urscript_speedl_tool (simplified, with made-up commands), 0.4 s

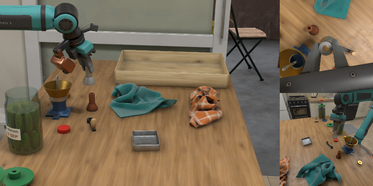R -183 558 1633, 28 91 32, 75 -1 -66, 23. Camera 767, 1 37 93, 100 -1 0

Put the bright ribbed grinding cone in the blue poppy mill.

speedl(in_tool([-0.038, -0.237, -0.060, 0.16, 0.00, -0.33]), a=5)
rq_move(254)
